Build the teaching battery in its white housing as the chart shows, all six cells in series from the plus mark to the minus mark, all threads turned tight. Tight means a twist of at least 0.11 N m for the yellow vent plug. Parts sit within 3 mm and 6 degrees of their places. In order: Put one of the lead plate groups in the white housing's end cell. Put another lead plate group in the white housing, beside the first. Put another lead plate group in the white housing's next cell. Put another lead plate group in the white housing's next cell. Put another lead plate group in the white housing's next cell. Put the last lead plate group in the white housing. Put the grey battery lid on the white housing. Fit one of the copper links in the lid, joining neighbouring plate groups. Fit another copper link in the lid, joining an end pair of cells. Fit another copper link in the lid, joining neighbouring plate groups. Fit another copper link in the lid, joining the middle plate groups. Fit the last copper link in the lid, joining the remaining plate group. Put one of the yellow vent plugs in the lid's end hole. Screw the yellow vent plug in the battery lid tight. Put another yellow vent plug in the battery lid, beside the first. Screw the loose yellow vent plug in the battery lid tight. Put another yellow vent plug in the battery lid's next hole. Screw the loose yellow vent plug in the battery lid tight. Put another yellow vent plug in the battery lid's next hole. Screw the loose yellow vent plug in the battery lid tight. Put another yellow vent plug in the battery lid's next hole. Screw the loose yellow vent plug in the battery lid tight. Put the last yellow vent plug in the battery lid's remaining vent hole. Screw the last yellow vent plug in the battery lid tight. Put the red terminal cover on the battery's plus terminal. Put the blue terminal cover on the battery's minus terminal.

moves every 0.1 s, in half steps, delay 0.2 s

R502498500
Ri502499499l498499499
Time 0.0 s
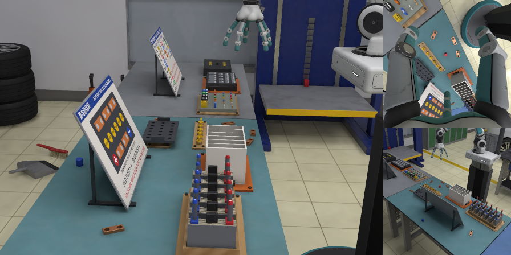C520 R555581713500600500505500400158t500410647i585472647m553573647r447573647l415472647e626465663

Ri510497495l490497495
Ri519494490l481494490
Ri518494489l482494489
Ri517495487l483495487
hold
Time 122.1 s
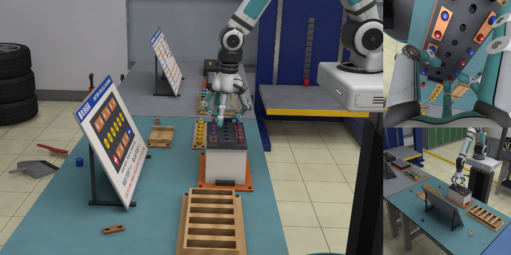C520 R526624626497600498422499563046t500468632i611464630m518525633r482525633l388464630e591482632

R449502600498582498500
R449506600500582498500i501500499
R449510600500584498500
R449512598500582500500
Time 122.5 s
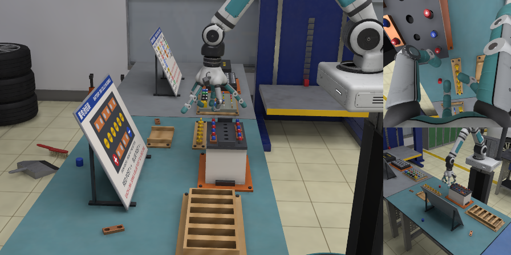C520 R514624648498600498474501597046t500469632i610464632m518525633r482525633l388464629e583488641

R451514595500578500500i503499497
R455514587500574498500
R466512567502558500500
R477508547502540500500
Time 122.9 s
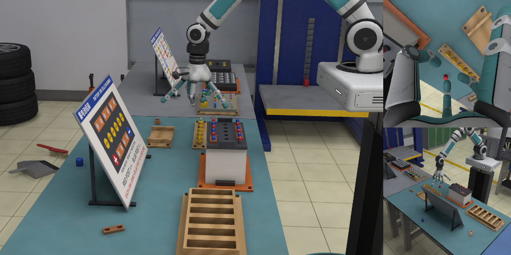C520 R503627669498600498535502594046t500469632i612464631m518525633r482525633l388464629e575497651

R491504524500520500500
hold
R502498500502500502500
hold
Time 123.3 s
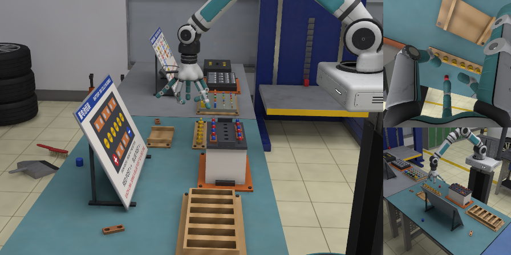C520 R498629678499600499557502582046t500469632i612464630m518525633r482525633l388464629e573501654

hold
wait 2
R502498498
hold
R504498498
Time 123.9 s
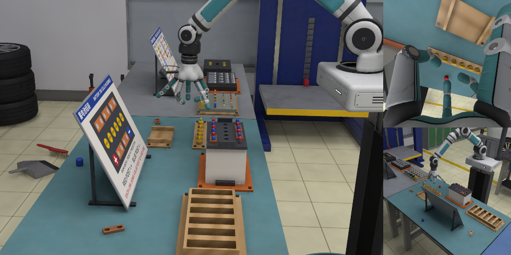C520 R498629678498600499557501582046t500469632i612464630m518525633r482525633l388464629e573500654

hold
R502498500
hold
B503497500
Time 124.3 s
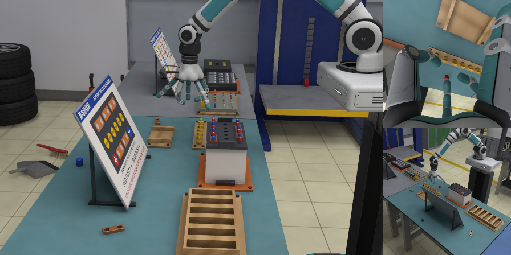C520 R498629677498600499557501582046t500469632i612464630m518525633r482525633l388464629e573500654

B512488500
B523478500
B530471500
B529472500
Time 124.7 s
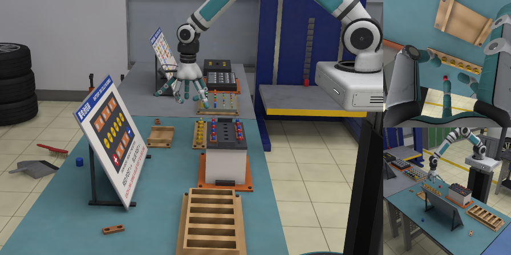C520 R494629681498600500557501582046t500469632i612464630m518525633r482525633l388464629e568500658

B521480500
hold
hold
hold
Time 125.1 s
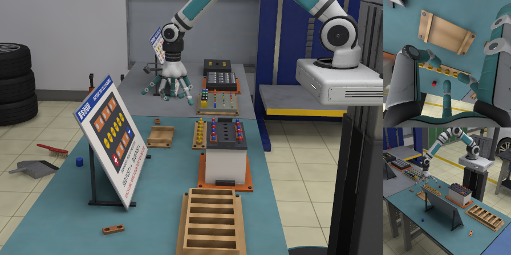C520 R483630691499600499557502582046t500469632i612464630m518525633r482525633l388464629e559500667

hold
hold
hold
hold
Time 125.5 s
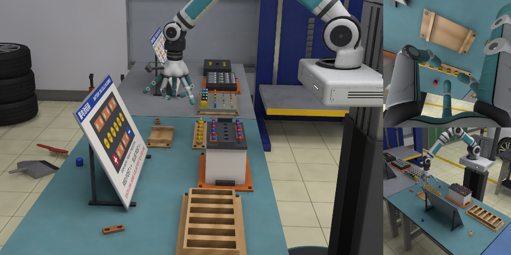C520 R484629690498600499557501582046t500469632i612464630m518525633r482525633l388464629e559500666

hold
R494512516500514500500
R483530535500530500500
R472546555500544500500
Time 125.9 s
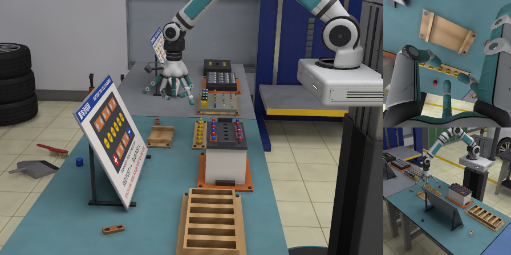C520 R483630691498600500561501580046t500469632i612464630m518525633r482525633l388464629e558501667

R468554567500554500500
R466560573500560500500
R464562575500562500500
R464564575500562500500
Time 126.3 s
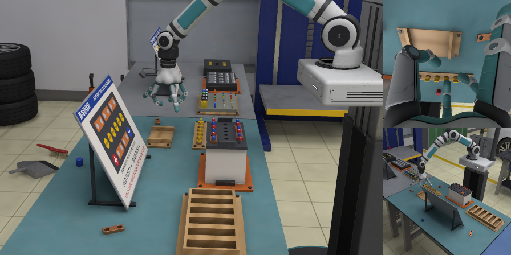C520 R476642705500600499586501551046t500469632i612464630m518525633r482525633l388464629e550515675

R464564573502560500500
R466558571502558500500
R468552563502554502500
R476540549502542502500
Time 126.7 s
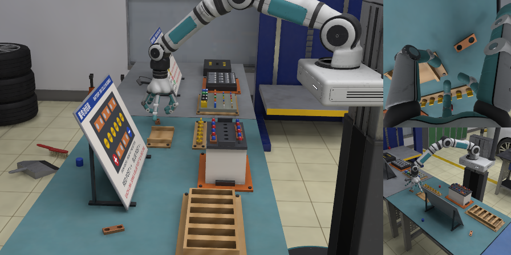C520 R468656721501600500600499507046t500469632i612464630m518525633r482525633l388464629e545538684

R483528531502528502500
R492512516502514502500
R498502504
R500496500500500500500
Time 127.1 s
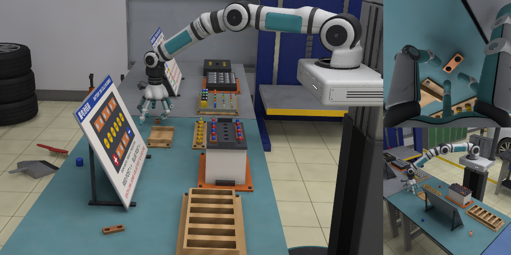C520 R464663729500600500599500484046t500469632i612464630m518525633r482525633l388464629e544553687

R502498498
hold
R504500500
R510508508
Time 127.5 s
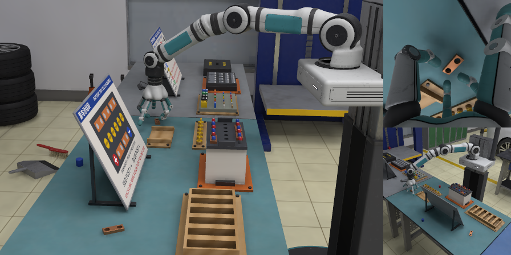C520 R464663729500600500599500484046t500469632i612464630m518525633r482525633l388464629e544553687

R518520515
R514526512
R506526504
R504516500
